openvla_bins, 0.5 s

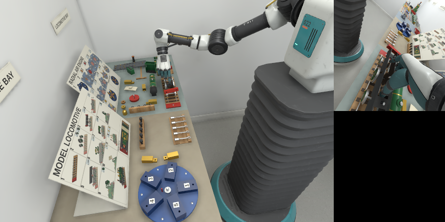R 7 -193 1111, 10 72 69, 5 69 -73, 67, tips 12 -8 123, 21 104 125, 6 43 74, -10 40 66, -21 40 59. Base. Camera 1553, -8 -73 -67

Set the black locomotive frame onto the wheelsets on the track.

132 134 133 126 117 140 255 128 128 128 128 128 128 128 128 128 128 128 128 128 128 128 128 128 128
